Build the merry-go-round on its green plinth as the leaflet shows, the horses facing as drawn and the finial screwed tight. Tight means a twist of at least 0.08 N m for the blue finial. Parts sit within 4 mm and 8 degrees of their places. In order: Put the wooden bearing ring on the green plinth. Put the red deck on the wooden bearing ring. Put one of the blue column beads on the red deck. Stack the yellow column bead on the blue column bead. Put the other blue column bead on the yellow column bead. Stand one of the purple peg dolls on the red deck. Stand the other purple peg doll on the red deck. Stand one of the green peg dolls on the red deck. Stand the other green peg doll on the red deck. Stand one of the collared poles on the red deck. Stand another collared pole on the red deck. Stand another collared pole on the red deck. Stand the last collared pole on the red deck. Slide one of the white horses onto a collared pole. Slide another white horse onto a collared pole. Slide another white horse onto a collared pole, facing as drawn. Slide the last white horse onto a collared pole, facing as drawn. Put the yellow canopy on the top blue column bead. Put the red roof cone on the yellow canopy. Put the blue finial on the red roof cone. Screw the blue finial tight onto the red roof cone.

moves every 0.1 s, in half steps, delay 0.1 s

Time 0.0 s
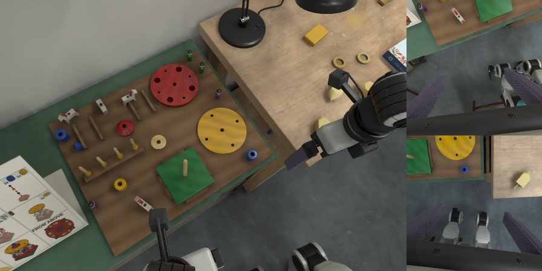C569 R573650293500600500593500536128e644605294 L495653235500600500593500536128e487591160

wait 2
L499500498
L497500497502498499500
L496500495503494497500
L492502494505492496500e498510486
L491502492503492495500e498512483
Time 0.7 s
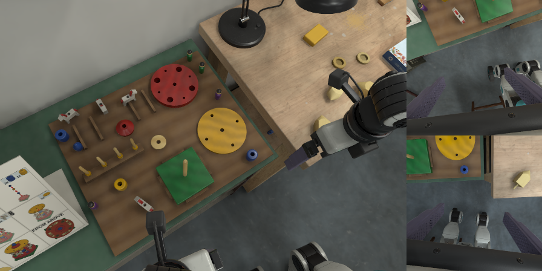C569 R573650293500600500593500536128e644605294 L494653235501600501593499538128e487592159

L492502491505492493500e497518481
L491504489505490493500e496522477
L491506489506490492500e496524477
L492508491506490489500e494530476
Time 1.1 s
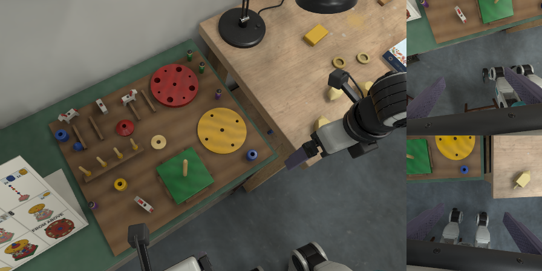C569 R573650293500600500593500536128e644605294 L492653233506600505590493544128e486596155

L495510491506488489500e493534477
L496512493506488489500
L499514496507490486500
L504516499507492483500e490546485
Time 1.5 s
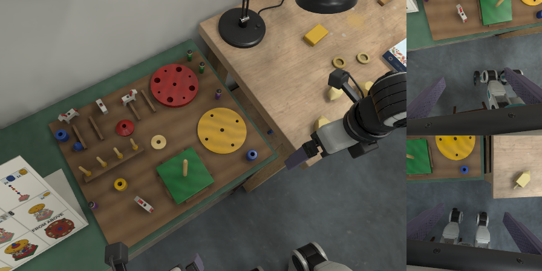C569 R573650293500600500593500536128e644605294 L491655231514598512584482551128e485604149

L508516503507492483500e489546491
L512518508505494485500e487546498
L518518514505498485500e484552503
L521516518507500483500e484554509
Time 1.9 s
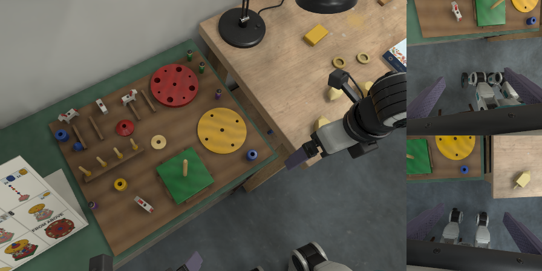C569 R573650293500600500593500536128e644605294 L492659232525595518578469554128e482614147

L525514523505500485500e483552517
L531514526504504486500e483544526
L536512529504506486500e481538530
L538508531504508489500e483534539
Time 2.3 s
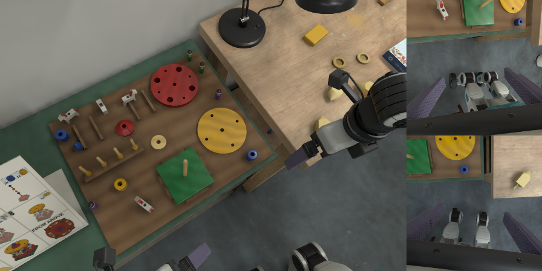C569 R573650293500600500593500536128e644605294 L498662236536591522575458552128e479625151

L539504532501510492500e484532546
Re500502500 L540502534499512493500e485522550
L542498532500514497500e485512553
Re500500500 L543494531500514500500e489500555
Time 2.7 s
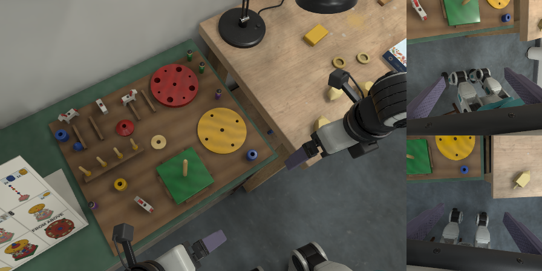C569 R573650293500600500593500536128e644605294 L506664243544588519575452546128e475632160

Re500502500 L541496528497514503500e491492553
Re500502500 L537492526497512505500e494484553
L531492523497512508500e497478551
L527490519496512511500e500468548
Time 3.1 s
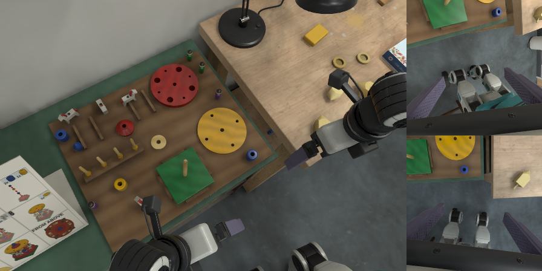C569 R573650293500600500593500536128e644606294 L515663250544589513580455539128e473630173

L523490517496510514500e501464544
L518490514496508514500e505460539
L512490511496506517500e506460534
L505488509497504518500e509458532
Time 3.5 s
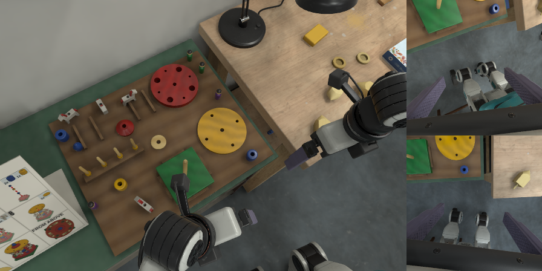C569 R573650293500600500593500536128e644606294 L521660254536593506587464533128e473622182

L501488507496504520500e511452525
L498488504495502518500e513452521
L495488504496500517500e513456515
L493488504499498517500e514460509
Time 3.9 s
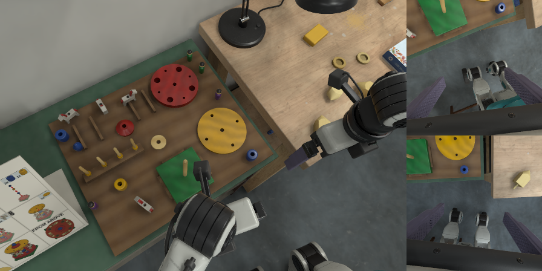C569 R573650293500600500593500536128e644606294 L521658255522598502592479532128e475612188

L489488502499498517500e514462507
L489488499498498515500e514464507
L490488501498498513500e512468505
L490490501499498511500e513472502
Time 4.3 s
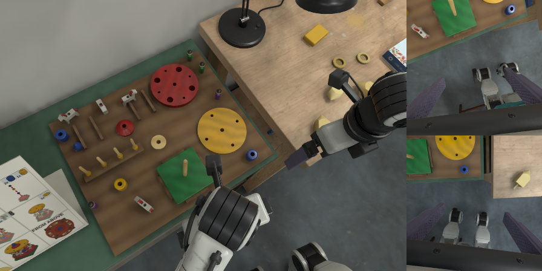C569 R573650293500600500593500536128e644606294 L519655256509600501594491534128e478604190

L490492501499498511500e511476501
L492492499499498508500e508482501
L493494498500498506500e504488499
L496496498e504492499
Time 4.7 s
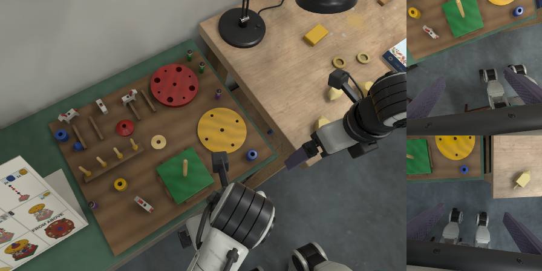C569 R573650293500600500593500536128e644606294 L517653256502600500594499535128e481599190

hold
hold
hold
hold
B500500505
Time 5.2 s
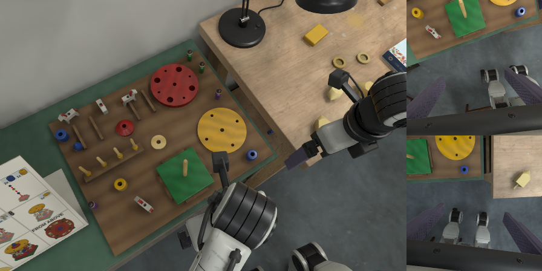C569 R573650293500600500593500536128e644606294 L516653256500600500593500536128e481598190

B500500516
B500500530
B500500543
R497500500 L498500497500498500500 B500500555
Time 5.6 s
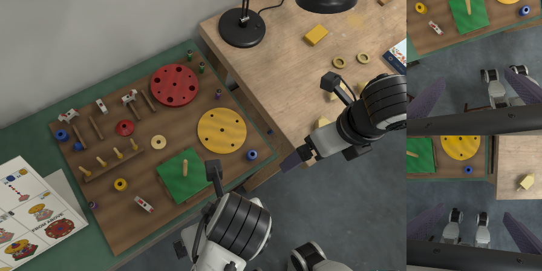C569 R568650291500600500592500540128e639606295 L513653251500600500592500540128e481598184

R497500500 B500500564
B500500569
R499500498 B500500572
B500500572
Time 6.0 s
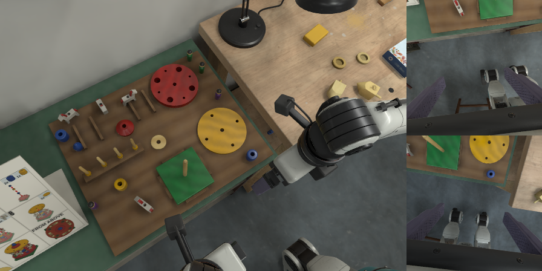C569 R549650281500600500583500556128e619606298 L503653231500600500582500557128e485598159

B500500568
B500500562
B500500554
B500500543
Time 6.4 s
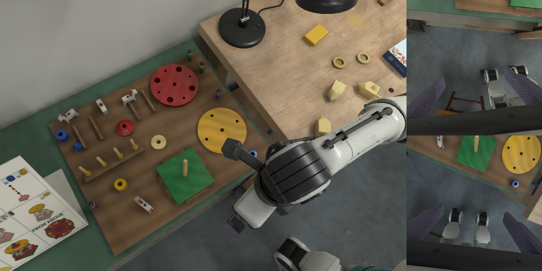C569 R531650266500600500569500573128e596606297 L497653208500600500568500573128e494598134

R502500501 L500500502 B500500530
B500500516
L501500504 B503500505
R500500502 B513500499
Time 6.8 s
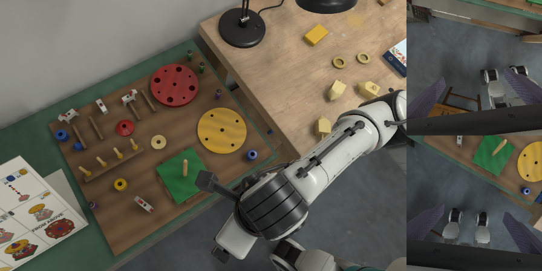C569 R524650258500600500561500579128e585606296 L496653196500600500561500579128e500598122

B527500499
B540500500
B550500501
B556500501
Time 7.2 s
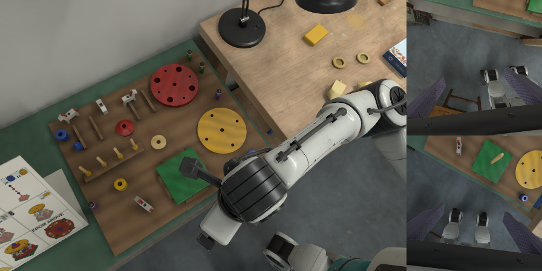C569 R516650265500600500561500579128e577606302 L488653203500600500561500579128e492598129

L500500500500502500500 B559500500
B560500500
B556500500
B549500500
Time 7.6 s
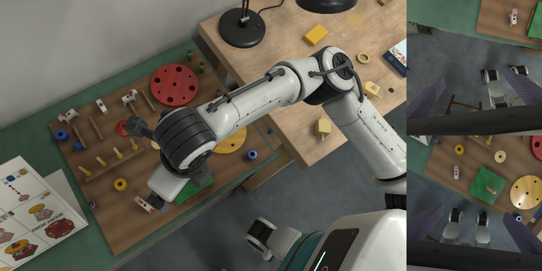C569 R496650281500600500561500579128e557606318 L467653219500600500561500579128e471598145

B539500500
B527500500
B514500500
B503500497
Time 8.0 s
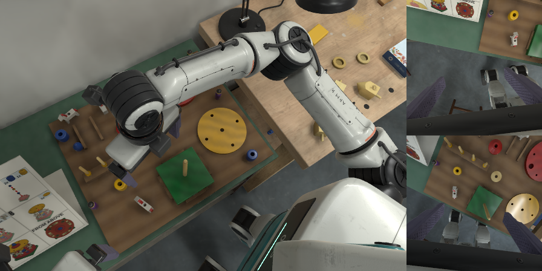C569 R481651292500600500561500579128e542606329 L453653230500600500561500579128e457598156

B499500487
B499500473
R501500504 L499500504 B500500460
B500500449
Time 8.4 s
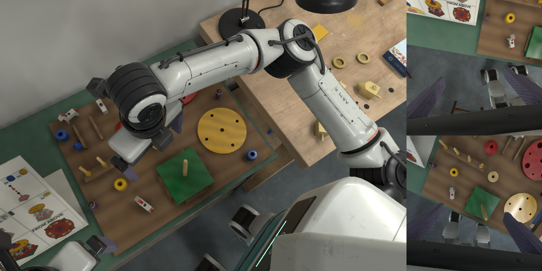C569 R484650295500600500564500576128e546606331 L453653235500600500565500576128e454598161

R502500501 L500500502 B501500440
B501500433
B500500429
L501500502 B500500426
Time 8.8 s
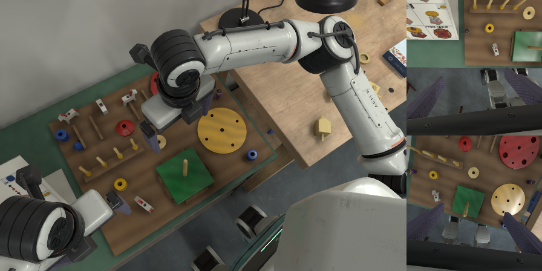C569 R498650309500600500577500564128e566606333 L457653256500600500577500564128e444598183

B500500427
B500500430
B500500435
B500500443
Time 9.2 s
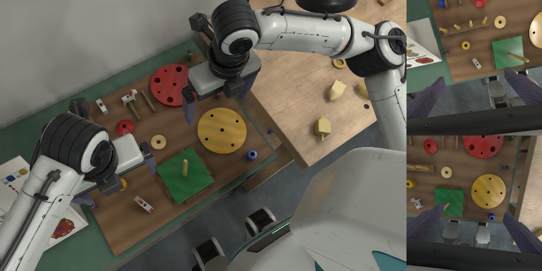C569 R519650323500600500589500545128e590606331 L467653280500600500589500545128e438597211

B500500453
L499500498 B500500465
B500500477
R497500500 L497500497 B500500490
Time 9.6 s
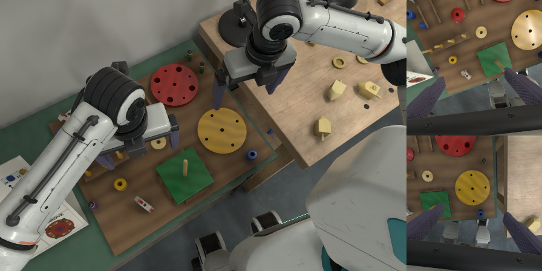C569 R534650329500600500595500531128e606606326 L476653294500600500595500531128e438597231

hold
hold
hold
hold
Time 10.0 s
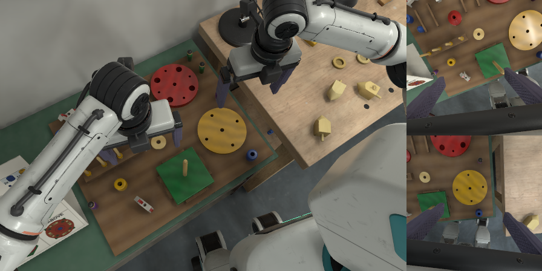C569 R536650329500600500596500529128e607606325 L477653295500600500596500529128e438598232

R524502507504500501500e533484499 L501522516494492497460
R552502516508500503500e566480501 L500548534487484496460
R588504528516500504500e600494504 L504576555479474493460
R612506535520500506500e626508501 L506596571475466489460
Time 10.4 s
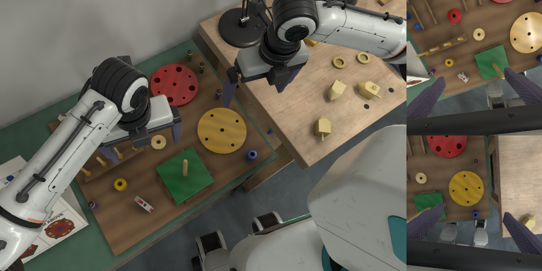C569 R541651331499600504596500529128e614603325 L477658299502600495594500535125e439598237

R622506537521500507500e636516491 L504610578475464486460
R617504535520500506500e630520480 L504614575477466486471
R595504527516500504500 L504622561483472489500
R566502518511500503500 L501626544489480492500
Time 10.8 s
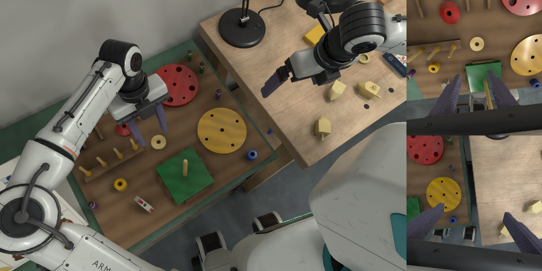C569 R567652339493598520596501529128e643606323 L478680315516596478582500558056e445606259

R533500510 L499606524497488494500
L500576511e504534518
R500500500500500497500 L500540503503498500500
hold
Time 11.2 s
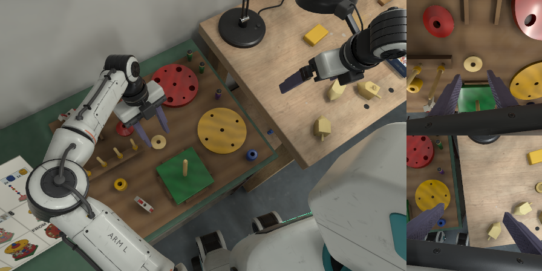C569 R575652341491597525596501530128e653609321 L479703321523594474575500566056e448619268

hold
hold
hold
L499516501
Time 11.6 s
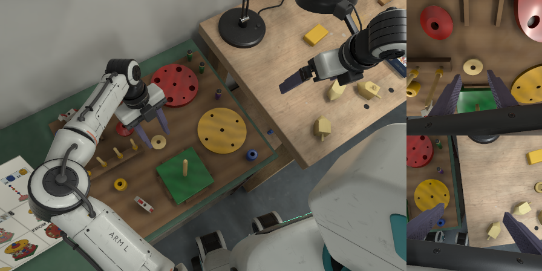C569 R575652341492597525596500530128e652609321 L479705321523594475575500566056e448619268

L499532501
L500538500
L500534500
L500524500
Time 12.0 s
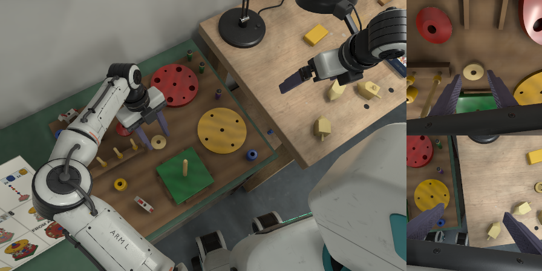C569 R575652341492597525596500530128e652609321 L479710321523594475575500566056e448622269

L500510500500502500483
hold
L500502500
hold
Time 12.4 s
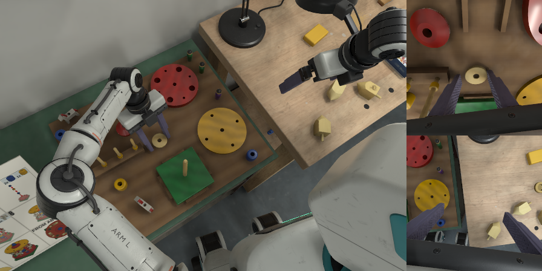C569 R575652341492597525596500530128e652609321 L479713321523594474576500565052e449624270

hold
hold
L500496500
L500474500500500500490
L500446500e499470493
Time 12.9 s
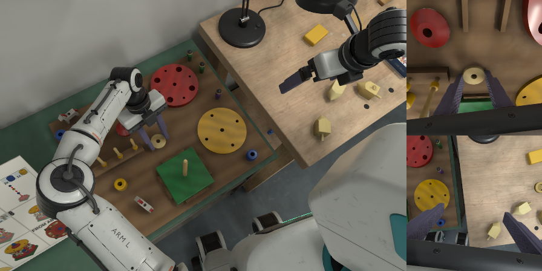C569 R575652341492597525596500530128e652609321 L479713321522594474576500566046e449624270

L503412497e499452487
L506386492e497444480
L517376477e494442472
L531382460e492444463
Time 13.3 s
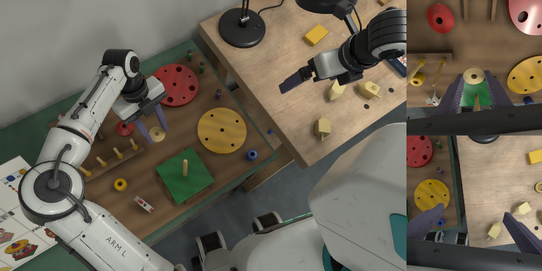C569 R575652341492597525596500530128e652609321 L480692320522594475575500566046e448614266

L548398441e489448455
L559414424e487454451
L566426417
L565438418
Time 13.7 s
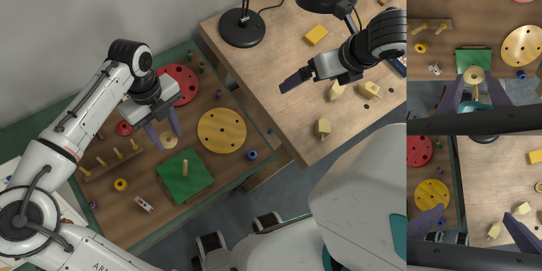C569 R575652341492597525596500530128e652609321 L491670306522594475576500566046e445602256

L547478439
L528514466
L514520486
hold
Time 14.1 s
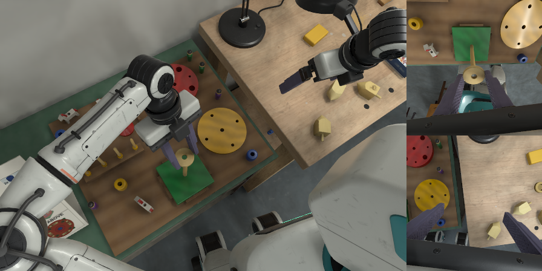C569 R575652341492597525596500530128e652609321 L500667295522594474576500565046e443599249

L500502500
hold
hold
hold
L500500497
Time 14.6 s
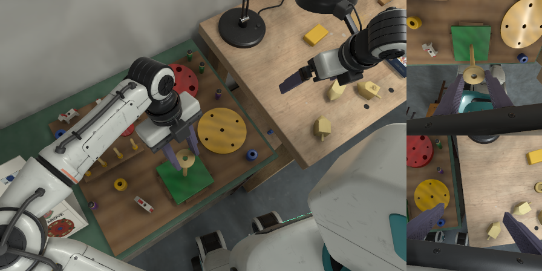C569 R575652341492597525596500530128e652609321 L500668295523594474576500565046e443600249

L501500496
L500502497
L501506499
L500510500
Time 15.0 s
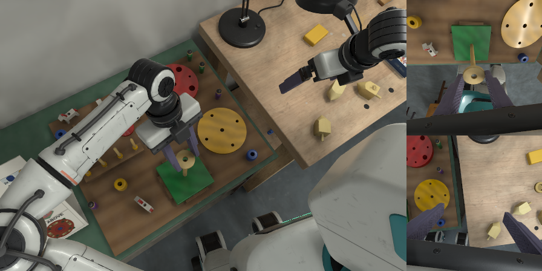C569 R575652341492597525596500530128e652609321 L500668294522594475576500566046e443600249

L500512500
L500512500
L500512500
L500512500e501496501
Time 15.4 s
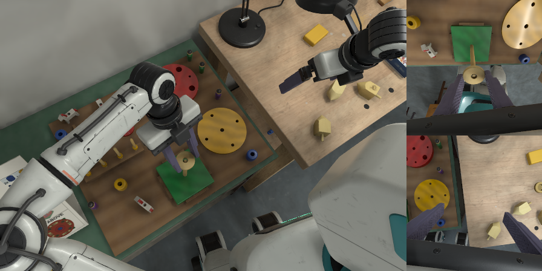C569 R575652341492597525596500530128e652609321 L500670294523594474576500565046e442601249

L500512500
L500510500
L500508500
hold
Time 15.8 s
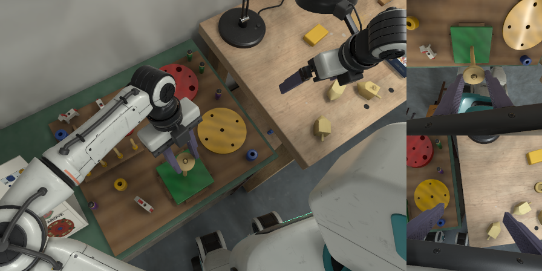C569 R575652341492597525596500530128e652609321 L500673294522594474576500565046e442601250

hold
L500524500
L500550500
L500568500
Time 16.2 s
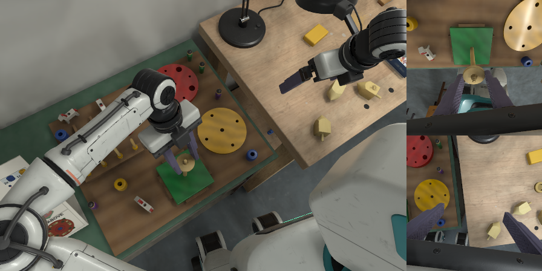C569 R575652341492597525596500530128e652609321 L500677294522594474576500565046e442602250

L500578500
L499584499e499528516
L499584499e501526518
L500578500
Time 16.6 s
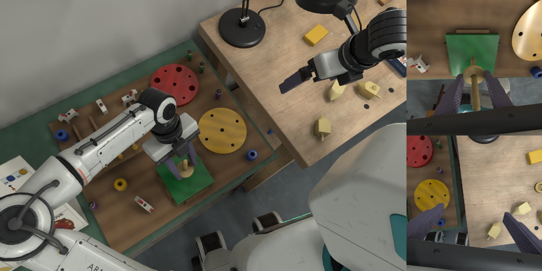C569 R575652341492597525596500530128e652609321 L500694294522594474576500565046e441608254

L499570501
L499550501
L500530500500498500511
L500512500
